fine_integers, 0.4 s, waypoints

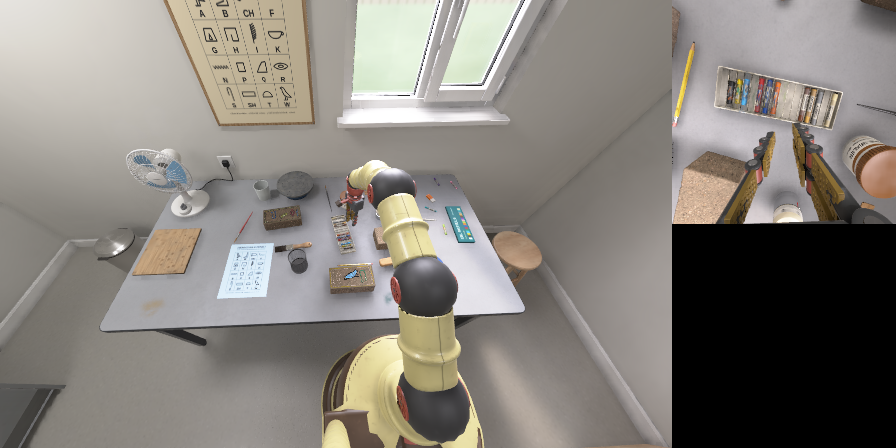R 759 70 79, 0 1 -100, 91 42 1, 28. Base. Head -3 53. Camera 56 190 992, 60 -3 -80, -5 -100 0
75899,6955,7934,-16961,-26422,-132,2764,0,0,0,-499,9210

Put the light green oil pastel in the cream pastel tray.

73130,-1227,10509,-8772,-30108,-108,2999,12,-7,1,-503,9211
